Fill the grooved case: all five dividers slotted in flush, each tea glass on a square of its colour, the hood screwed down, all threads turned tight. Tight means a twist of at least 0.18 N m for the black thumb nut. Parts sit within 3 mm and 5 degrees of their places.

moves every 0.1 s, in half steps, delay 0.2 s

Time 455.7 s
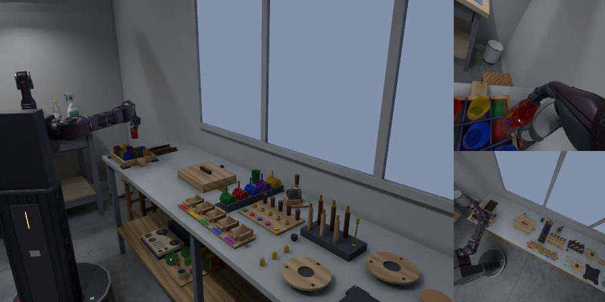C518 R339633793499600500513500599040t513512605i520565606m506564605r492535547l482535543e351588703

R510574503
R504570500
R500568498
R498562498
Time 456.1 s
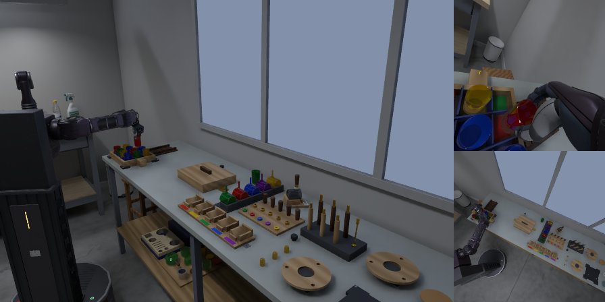C518 R342648794499600500512500599040t513512605i520565606m506564605r492535547l482535543e350596705

R498552498e489518507
R498536498e491512507
R498520498
R498510496
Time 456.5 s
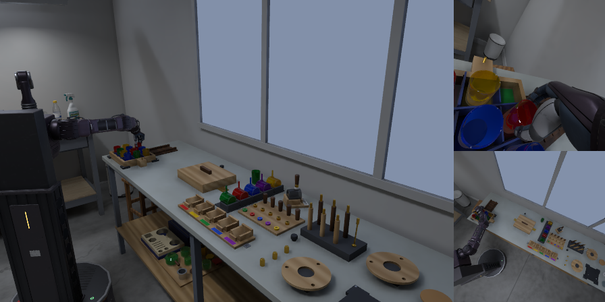C518 R342660794499600500513500599040t513512605i520565606m506564605r492535547l482535543e348600706

hold
hold
R498498498
hold
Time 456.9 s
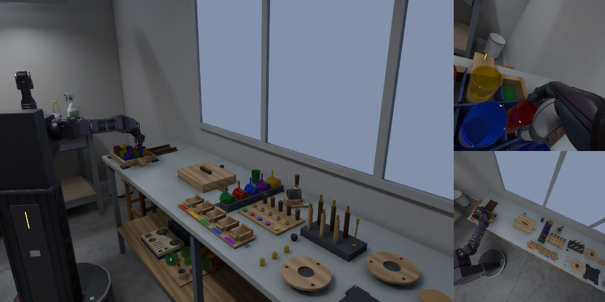C518 R342661794499600500513500599040t513512605i520565606m506564605r492535547l482535543e348601706

hold
R498500498t500508499i500496499m499496499
Rt500501500i500500501m500499500
Rt500498500i500502500m500502500
R498500498t500496500i500504500m501504500
Rt500491500i500510500m500511500r500500501l500500501
Rt500493500i500509500r500498503l500500503
Rt500497500i500505500m500506500r500499505l500499503
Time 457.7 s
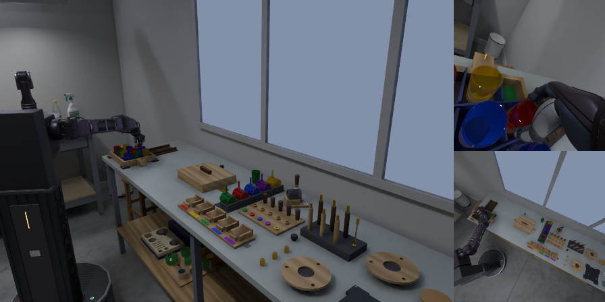C518 R342662794500600500513500599046t513508605i520568606m506567606r492535547l482535543e348601706

Rr500499503l501498505
Rr500500502l500499503
Rr500500502
Rl500500501
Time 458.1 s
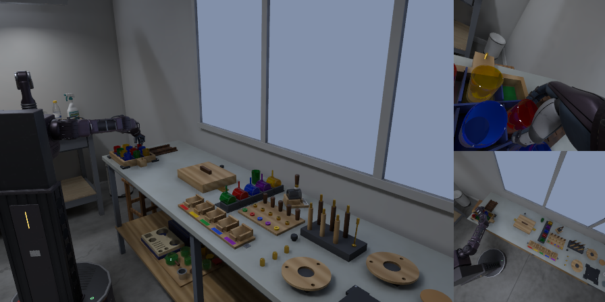C518 R342662794499600500513500599059t513504605i520575606m506575606r492534551l482534547e348601706

R498490498r500500502
R498474498r500500502
R507452495500502500500l500500501
R519432488500506500500r500500502
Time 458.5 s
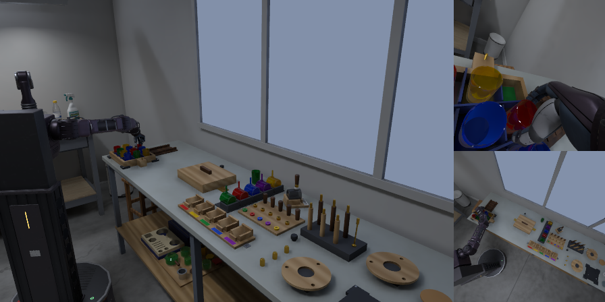C518 R342659794500600500513500599058t513504605i520575606m506575606r492534554l482534549e348600705

R547440477500514500500r500500501
R574470466500522500500l501499501
R595498459500526500500
R604506455500528500500
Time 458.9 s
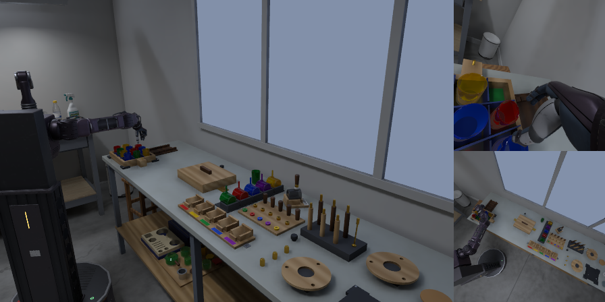C518 R351649790500600501522500598058t513504605i520575606m506575606r492534555l482533550e354595701

R604508455498528500500e532500465
R602508455498530498500e528498469
R598508457500528498500e524500468
R596508457500528500500e519502472
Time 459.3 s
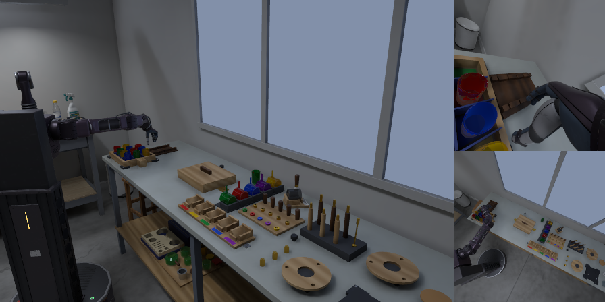C518 R372651781500600500541500591058t513504605i520575606m506575606r492534556l482533550e361595693

R583506463500524500500
R557506474500516498500
R530502485500508498500
R511498493
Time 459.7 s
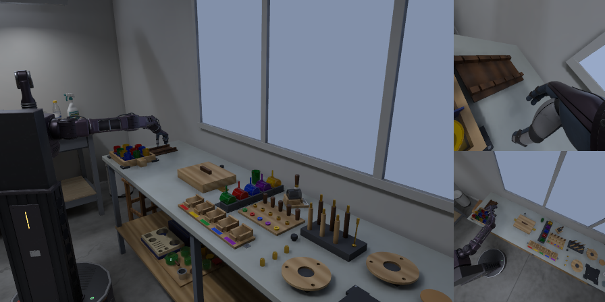C518 R388653775499600500554500584058t513504605i520575606m506575606r492534556l482533550e364596689

hold
hold
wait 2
B498496498
B495490496
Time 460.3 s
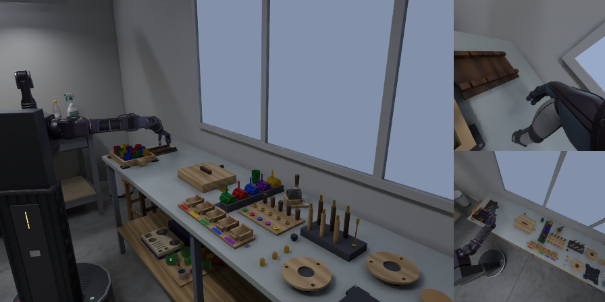C518 R391653773500600500556500583058t513504605i520575606m506575606r492534556l482533550e365596689

R500500496 B492483493
B489476490
B486470486
B483464484
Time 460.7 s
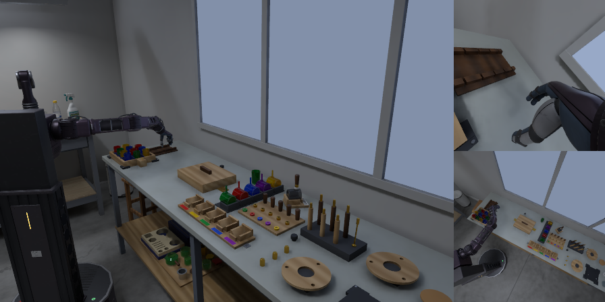C518 R398653769500600500557500582058t513504605i520575606m506575606r492534556l482533550e373596684

B481459482
B478454480
B476450478
B475447476
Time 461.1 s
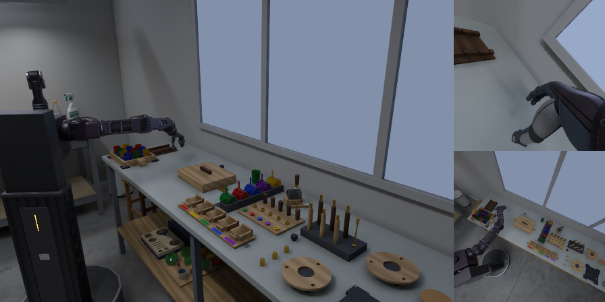C518 R423653755500600500562500579058t513504605i520575606m506575606r492534556l482533550e394596670

B473443475
B472443475
B471441474
B472441473
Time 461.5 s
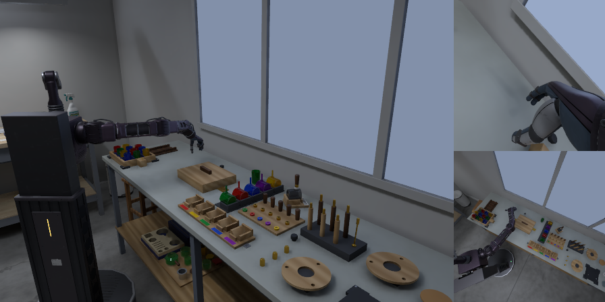C518 R456653733500600500567500574058t513504605i520575606m506575606r492534556l482533550e422596650

B472442474
B473444475
B474446476
B476449477
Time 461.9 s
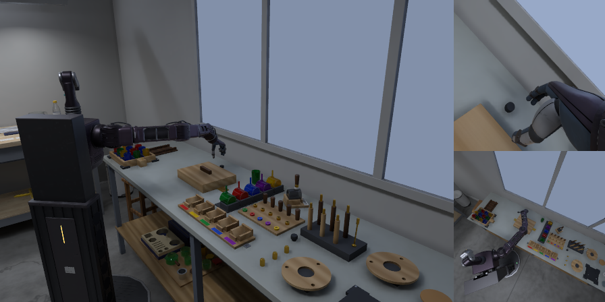C518 R491653706500600500573500568058t513504605i520575606m506575606r492534556l482533550e450596626

B477453479
B480458482
B483463484
B485469486
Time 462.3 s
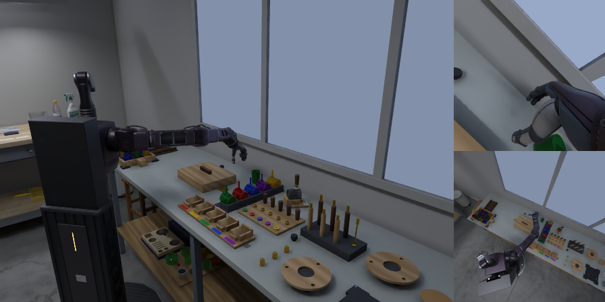C518 R518653681500600500577500563058t513504605i520575606m506575606r492534556l482533550e471596605

B488475489
B492482492
B495489495
hold
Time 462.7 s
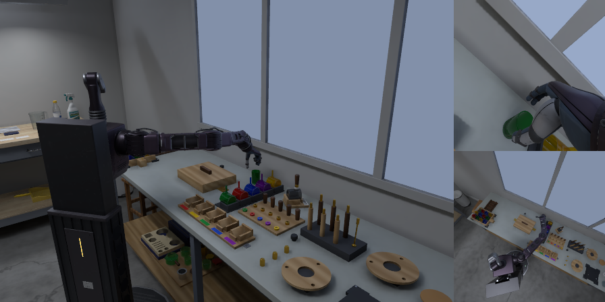C518 R533653665500600500580500560058t513504605i520575606m506575606r492534556l482533550e482596593

hold
hold
hold
hold
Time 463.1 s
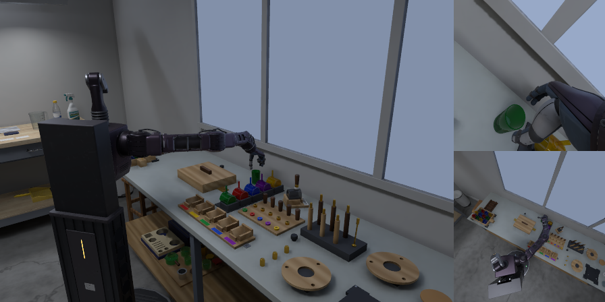C518 R535653663500600500580500560058t513504605i520575606m506575606r492534556l482533550e482596592

hold
hold
hold
hold
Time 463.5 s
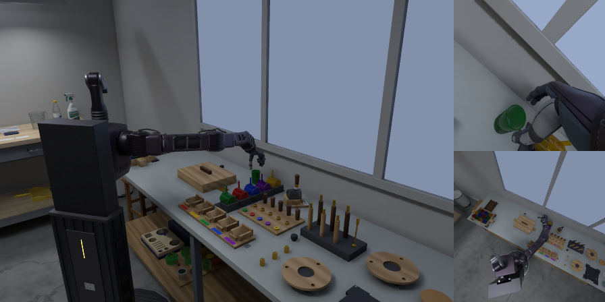C518 R535653663500600500580500560058t513504605i520575606m506575606r492534556l482533550e482596592

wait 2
R496510500t500498500i500502500m500502500
R496522502
R496532502
R496534502
R496532500500502500500
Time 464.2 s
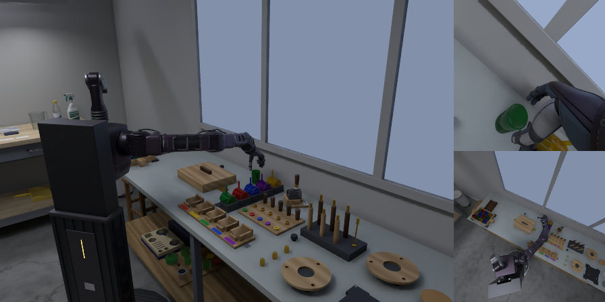C518 R535656664500600500580500560061t513502605i520577606m506576606r492534556l482533550e482598593

R496526500
R496514500
hold
hold
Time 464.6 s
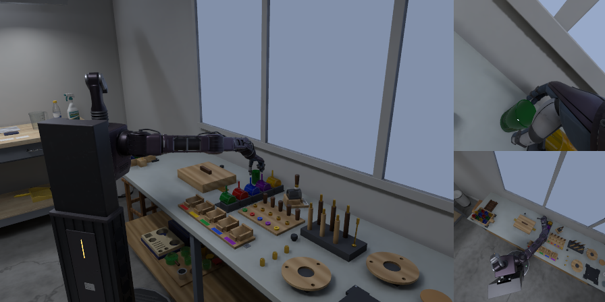C518 R534662664500600500581500559062t513502605i520577606m506577606r492534556l482533550e481600594

hold
Rt500505500i500498500m499495500
R498500500
Ri500498500
Rt500504500i500498500m500495500
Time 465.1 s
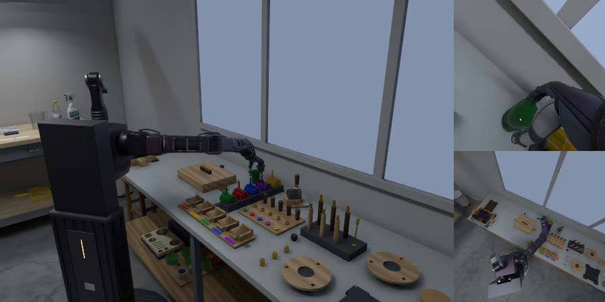C518 R534663664500600500581500559056t513505605i520575606m505573606r492534556l482533550e481601595

Rt500504500m500495500
Rt500504500i500497500m500495500
Rt500504500m500494500
Rt500504500m500494500
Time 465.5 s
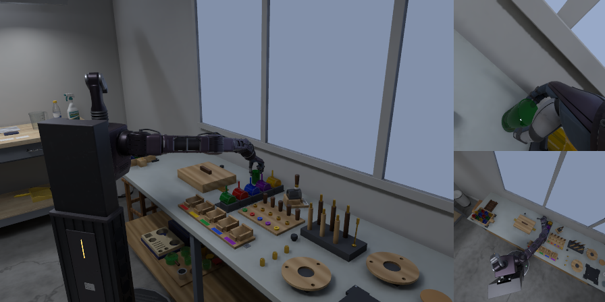C518 R534663664500600500581500559049t513509605i520574606m505568606r492534556l482533550e481601595

Rt500504500i500497500m500497500
Rt500499500m500500499
Ri500497499
Ri500496500
Ri500495500
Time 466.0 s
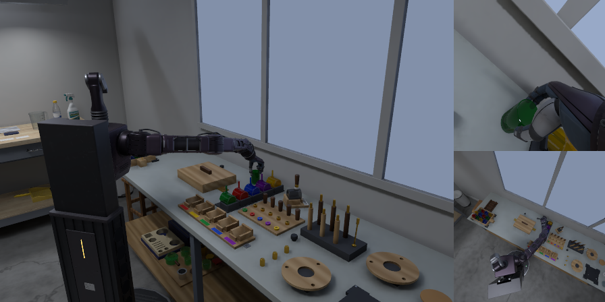C518 R534663664500600500581500559045t513510605i520569606m505566605r492534556l482533550e481601595

Ri500495500
Ri500495500
Rt500504500i500498500m500499500
Rt500511499i499496499m500496499r500500498l500500498
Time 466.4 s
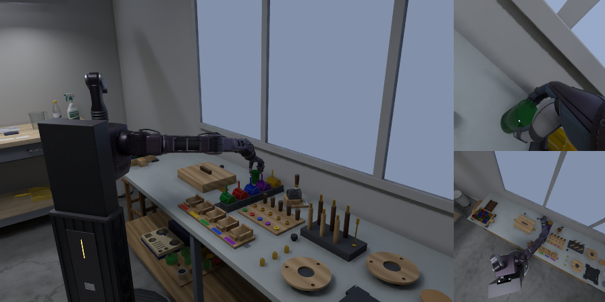C518 R534663664500600500581500559043t513509605i520565606m505565605r492534556l482533550e481601595

Rt501517498i499494499m500493499
Ri499492499r500500497
Rt501516497i499490498m500492498l501500498
Rt501513498i499491499m500493499r500500498
Rt501511499i499493499m500495499r500500498l501500498
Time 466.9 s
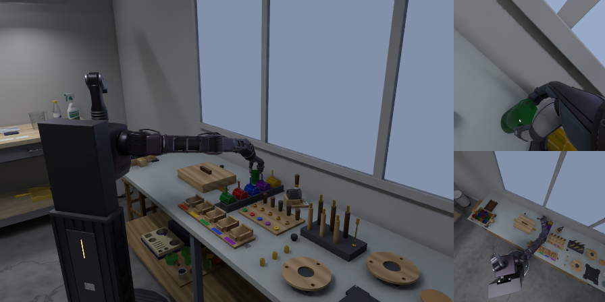C518 R534663664500600500581500559040t513512604i520565605m505564605r492534553l483533548e481601595

Rr500500498l500500498
Rr500500498l500500498
Rr500500498l500500498
hold
Rr500501498l500501499
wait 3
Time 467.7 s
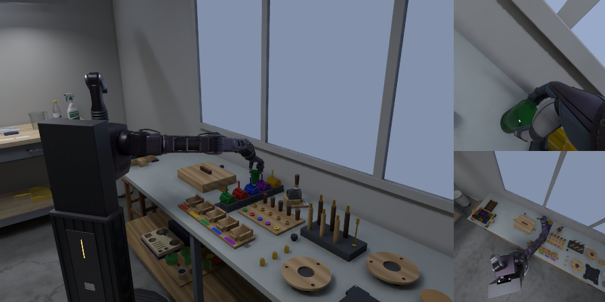C518 R534663664500600500581500559040t513511605i520565606m505563605r492534548l482534544e481601595

Ri500493499r499501499l500501499
hold
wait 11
R496484500
R492468503500498500500
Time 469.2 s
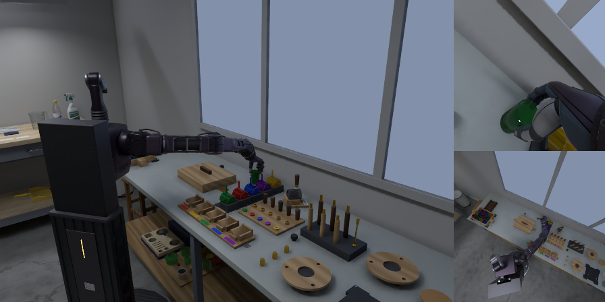C518 R534663664500600500581500559040t513511605i520564606m505563605r491535547l482535543e481601595

R471456521500492500500
R447454540500486500500
R431456555500480500500t502514498m500495499r500501499
R425458562500478500500t502515498i499492499m500494499
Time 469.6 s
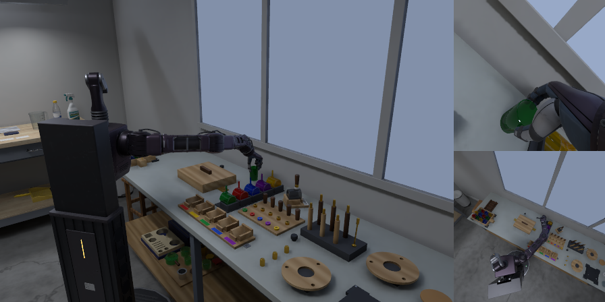C518 R529656668500600500577500563040t513511605i520564606m505563605r491535547l482535543e482598594

R423460562500478500500t502517497i498491498m500493498e491478525
R423460562500478500500
R422458564500478500500
R422460564502478500500
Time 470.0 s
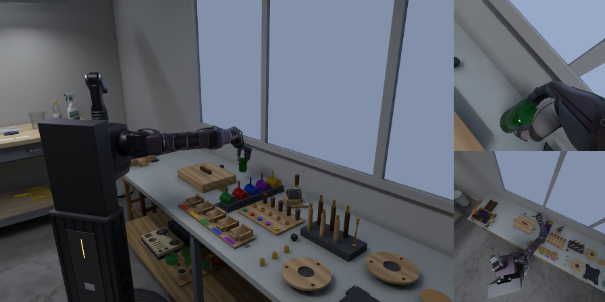C518 R514648681500600500567500575040t514512605i520564605m505563605r491536547l482535543e480594599

R422460564502478500500
R425460560500478500500
R427460558500480500500
R431464555500482500500t500516497i500491499
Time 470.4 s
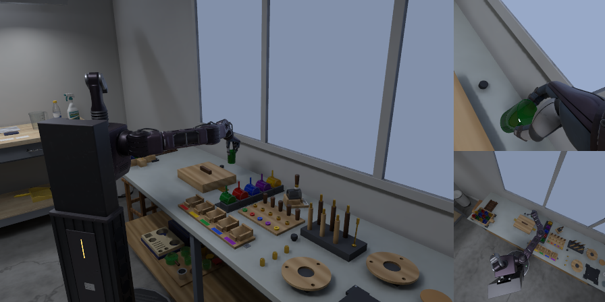C518 R499640694500600500554500584040t514512605i519565605m505563605r491536547l482535543e476591608

R447472542500486500500
R465482526500490500500
R483490510
hold
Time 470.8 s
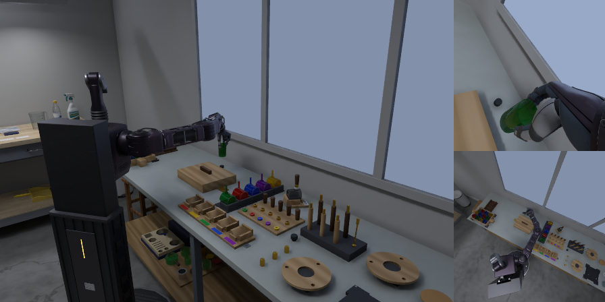C518 R488635704500600500545500589040t513512604i520564605m505563605r491536547l482535543e471590615

hold
R498498500
hold
hold
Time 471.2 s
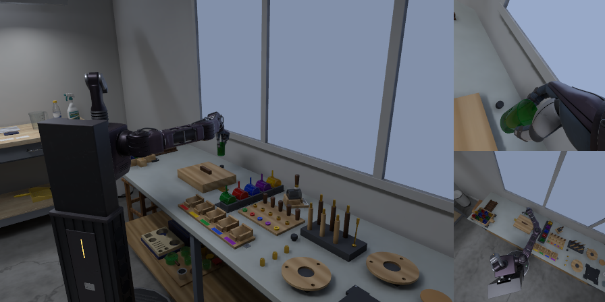C518 R488634704500600500545500590040t513512604i520564605m505563605r491536547l482535543e471589616

R496498498
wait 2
B501502501
B503507503
B507514505
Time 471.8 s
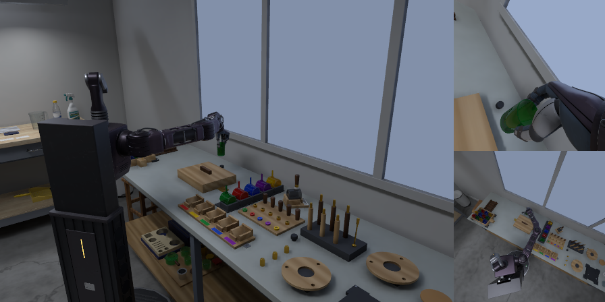C518 R488634704500600500544500590040t513512604i520564605m505563605r491536547l482535543e471590616

B511522508
B515529511
B517536514
B520542516
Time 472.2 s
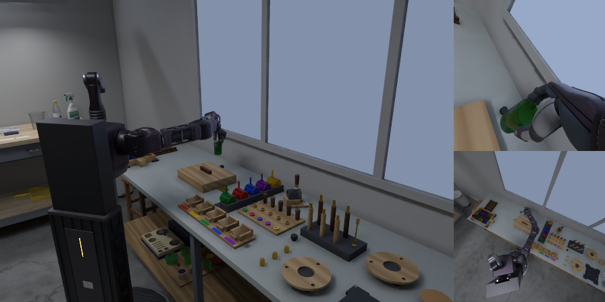C518 R479634712500600500543500590040t513512604i520564605m505563605r491536547l482535543e462589625

B522547517
B525551519
B526555521
B528559523
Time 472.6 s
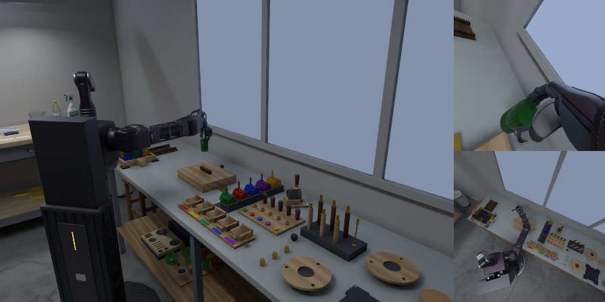C518 R455634731500600500538500592040t513512604i520564605m505563605r491536547l482535543e441589645

B529562523
B530563524
B530564524
B530564524
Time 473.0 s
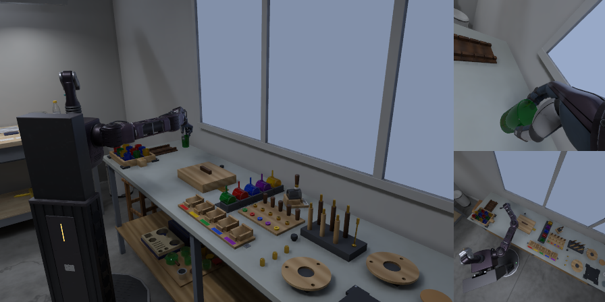C518 R421635756500600500532500595040t513512604i520564605m505563605r491536547l482535543e413589669

B529562523
B528559523
B527556522
B525553520
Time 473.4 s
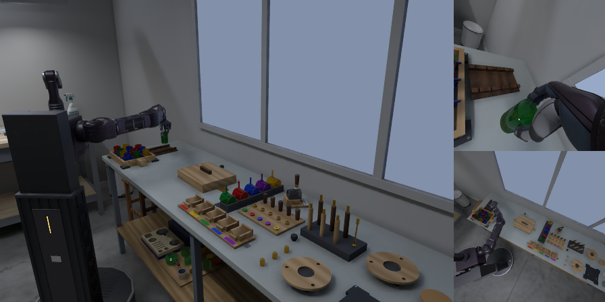C518 R383634779500600500525500597040t513512604i520564605m505563605r491536547l482535543e382589691

B523548518
B520542516
B517536514
B514529511
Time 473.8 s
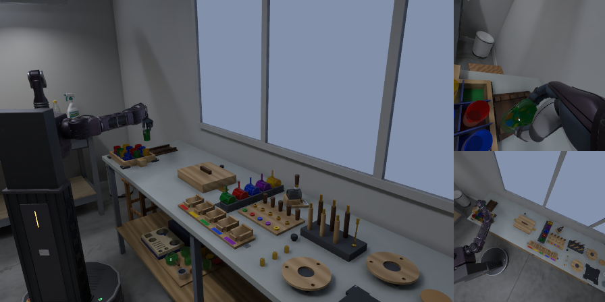C518 R352634796500600500519500598040t513512604i520564605m505563605r491536547l482535543e357589708

B512523509
B508516506
B504508503
hold
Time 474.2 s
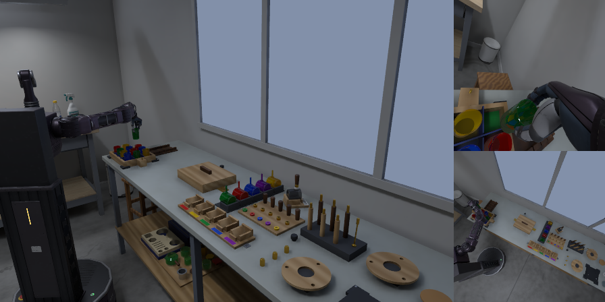C518 R334634804500600500516500599040t513512604i520564605m505563605r491536547l482535543e344589715

hold
hold
hold
hold
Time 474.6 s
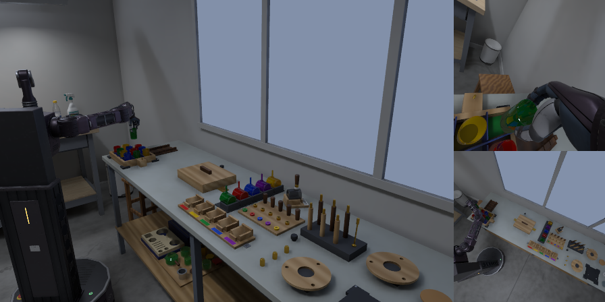C518 R333634805500600500516500599040t513512604i520564605m505563605r491536547l482535543e344590715

hold
hold
hold
hold
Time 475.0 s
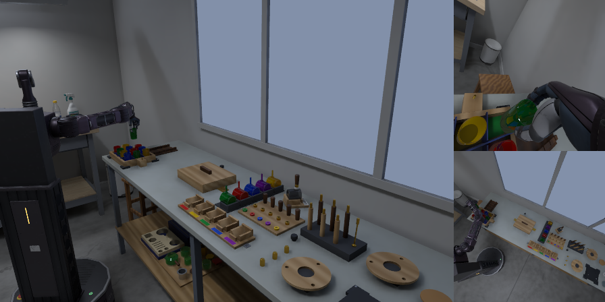C518 R333634805500600500515500599040t513512604i520564605m505563605r491536547l482535543e343590715

hold
R496512502
R495530507498500498500
R495552509
R495566507
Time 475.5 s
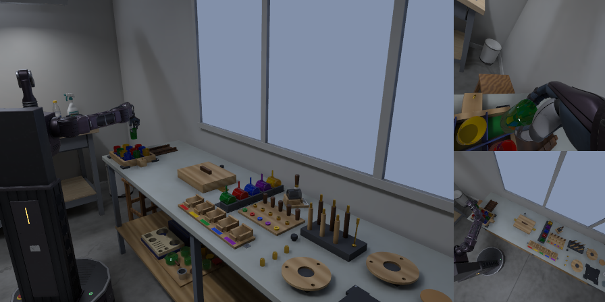C518 R333636805500600500515500599040t513512604i520564605m505563605r491536547l482535543e342591716

R498574504500500498500
R498572500t501514498i498492499
R498566498t501511499i498493499m501495498
R498554498
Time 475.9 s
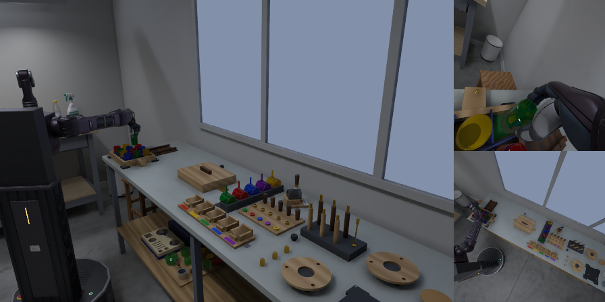C518 R332650807501600499515501599040t513512604i520564605m505563605r491536547l482535543e339598718

R498538498
R498524496m500495499
hold
R498502498
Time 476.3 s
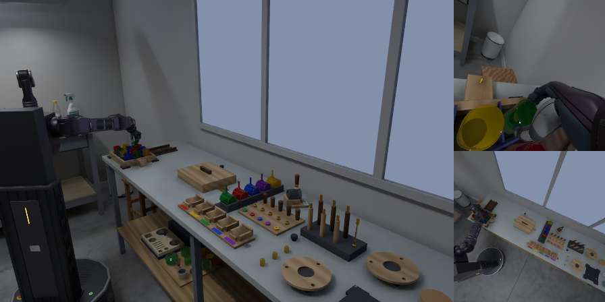C518 R332661807502600499515501599040t513511605i519564605m506563604r491536547l482535543e337603719

hold
hold
Rt500510499i500495499m500496499
R496502498t500503500i500498500m500499500
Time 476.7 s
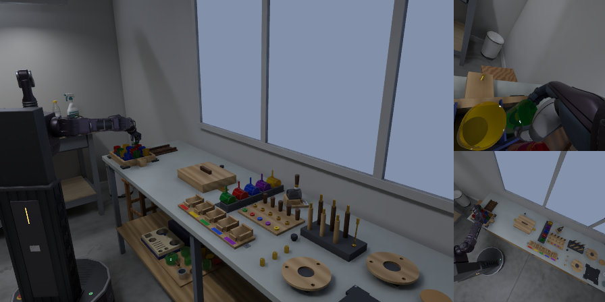C518 R332661807502600499515501599040t513511604i519564605m505563605r491536547l482535543e337603719

Rt500499500i500501500m500501500
Rt500497500i500503500m500503500
Rt501495500i500505500m500505500
Rt500492500i500510500m500511500r500499503l500500502
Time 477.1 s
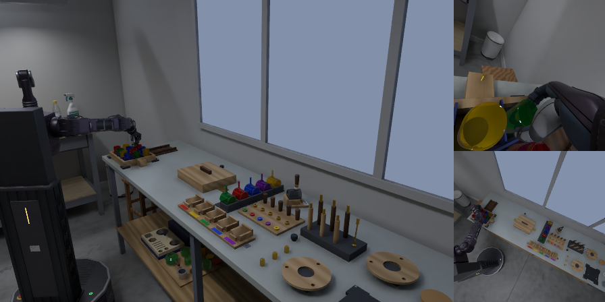C518 R332662807502600499515501599044t513509605i520566605m505565605r491536547l482535543e337604719

Rt500495500i500508500m500509500l500499503
Rt500498500i500504500r500498506l500498505
Rr500499503
Rt500501500m500500501l500500502
